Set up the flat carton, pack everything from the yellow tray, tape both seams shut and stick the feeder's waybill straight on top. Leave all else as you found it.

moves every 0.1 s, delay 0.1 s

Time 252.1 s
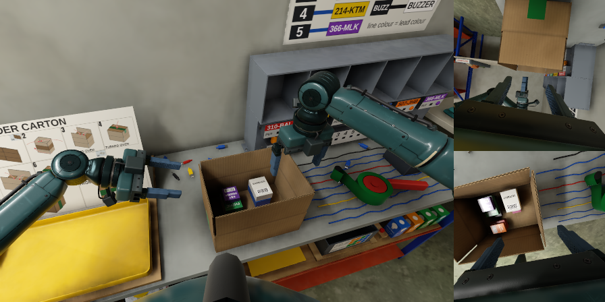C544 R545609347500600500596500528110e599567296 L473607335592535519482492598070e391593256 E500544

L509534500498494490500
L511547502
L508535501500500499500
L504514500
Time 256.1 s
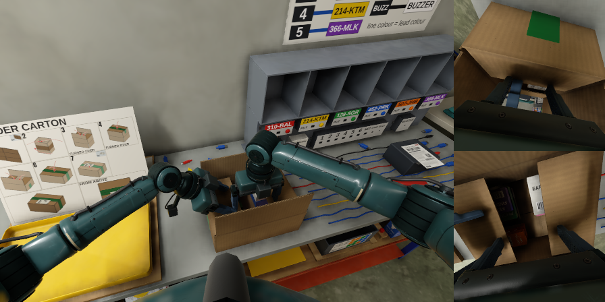C544 R521640341500600500597500526110e582582297 L503639342568571519474500596066e414597277 E500544

L494486498502500493500
L485483500504499485500
L475483503506499477500
L468485504507499473500
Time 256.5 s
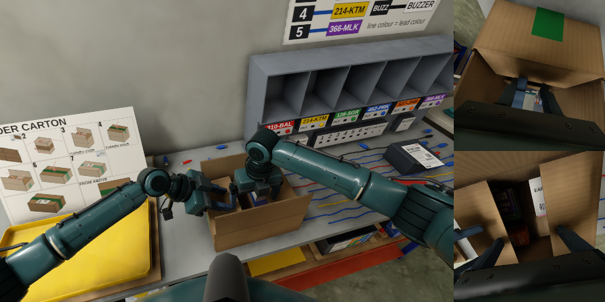C544 R520639341499600500597501526110e582581297 L499634341578559521474500596044e410598273 E500544

L470488500507499473500
L471487500508499473500
L470487501508499473500
L472489509507499476500
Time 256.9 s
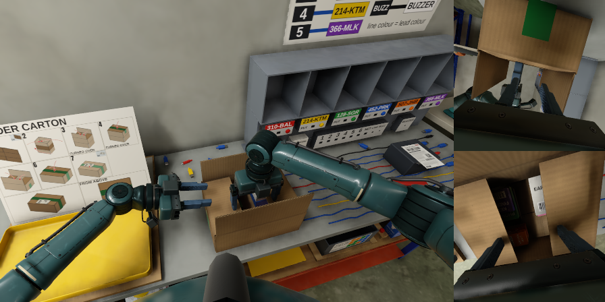C544 R520640341499600501596501526110e582582296 L485628340595518526473500596044e408605257 E500544

L475492520505500482500
L481495539503500490500
L485498551501500496500
L493499537
